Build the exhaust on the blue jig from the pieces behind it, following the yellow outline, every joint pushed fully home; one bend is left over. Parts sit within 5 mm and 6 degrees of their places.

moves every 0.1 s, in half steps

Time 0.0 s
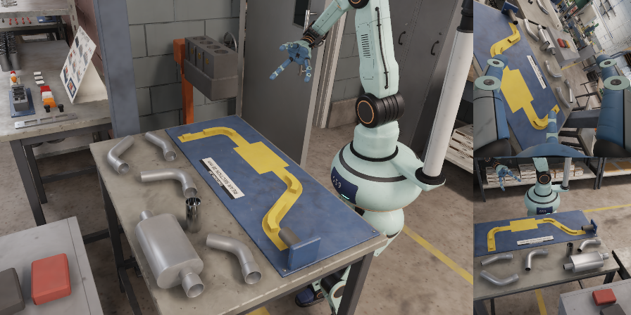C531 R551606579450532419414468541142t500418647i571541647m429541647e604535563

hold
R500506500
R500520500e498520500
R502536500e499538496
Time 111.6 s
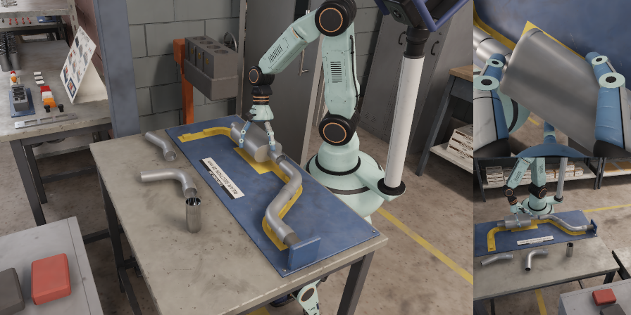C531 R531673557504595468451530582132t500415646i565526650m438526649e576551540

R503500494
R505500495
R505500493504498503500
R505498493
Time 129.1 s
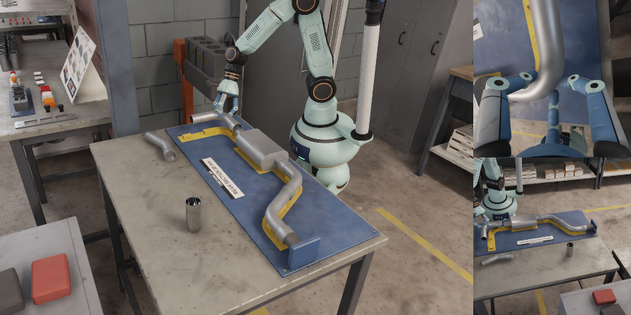C531 R494671614480590461521543588030t500466646i514512642m487511642e568554631

R502500498500500502500
R507502495503500507500
R509500491505500509500
R509500491505500507500
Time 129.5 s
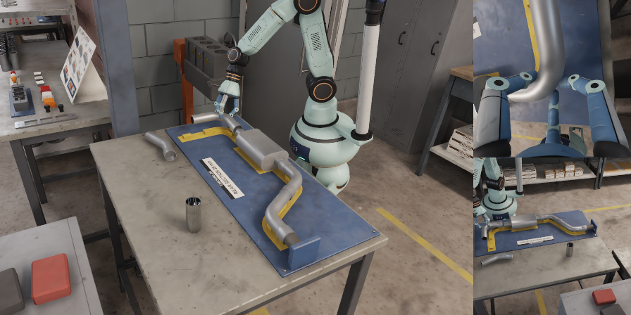C531 R495672613477590463519541589030t500466646i514512642m487511642e570553631

R507500493503500505500
R505502493
R503504494
R503506494
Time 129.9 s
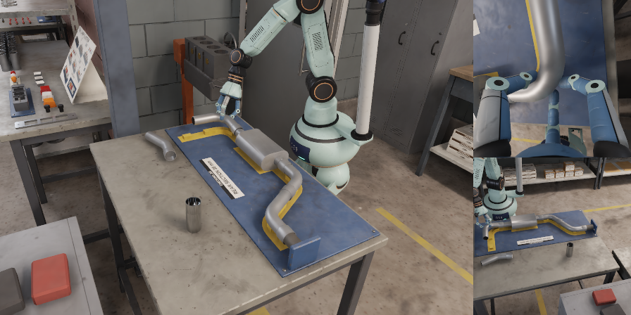C531 R496672612475590465519540590030t500466646i514512642m487511642e571553630

R503506494496500499500
R503506494492500497500
R505506495492500497500
R505506495492500497500
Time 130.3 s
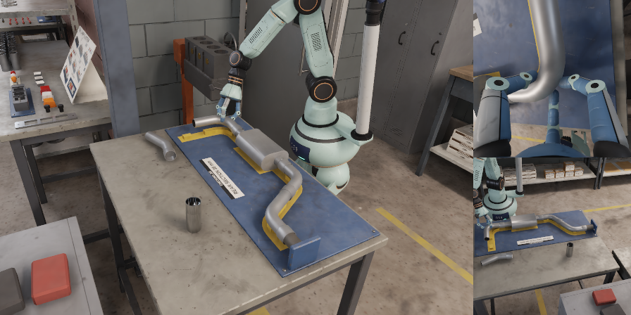C531 R497674610477589462520543588030t500466646i514512642m487511642e569553630

R505506495492500497500
R505506493494500497500
R505504493494500497500
R505504493494500499500
